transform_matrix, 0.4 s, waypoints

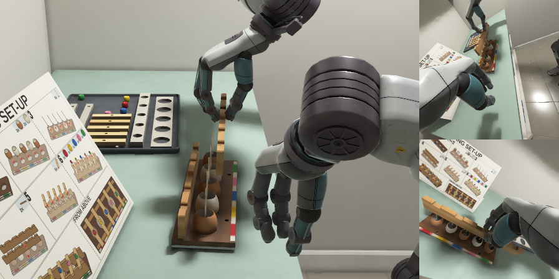R 609 -59 175, 5 3 -100, 95 -30 4, 6, tips 21 44 152, 33 70 154, 9 70 154. L 639 349 142, 0 0 -100, -15 99 0, 20, tips 21 -38 153, 30 -78 155, 6 -78 154. Base. Camera 923 974 559, -25 -89 -38, -96 26 2
right matrix: 0.300 0.953 0.051 0.609 0.953 -0.301 0.032 -0.059 0.046 0.039 -0.998 0.175; gripper: 0.006; thumb: 0.021 0.044 0.152; index: 0.033 0.070 0.154; middle: 0.009 0.070 0.154
left matrix: -0.988 -0.154 -0.004 0.639 -0.154 0.988 -0.005 0.349 0.004 -0.004 -1.000 0.142; gripper: 0.020; thumb: 0.021 -0.038 0.153; index: 0.030 -0.078 0.155; middle: 0.006 -0.078 0.154
base: 0.000 0.000 0.000

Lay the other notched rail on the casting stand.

right matrix: 0.307 0.950 0.057 0.600 0.950 -0.309 0.036 -0.030 0.052 0.044 -0.998 0.126; gripper: 0.000; thumb: 0.023 0.063 0.145; index: 0.031 0.059 0.150; middle: 0.008 0.060 0.149
left matrix: -0.988 -0.154 -0.004 0.638 -0.154 0.988 -0.005 0.349 0.005 -0.004 -1.000 0.141
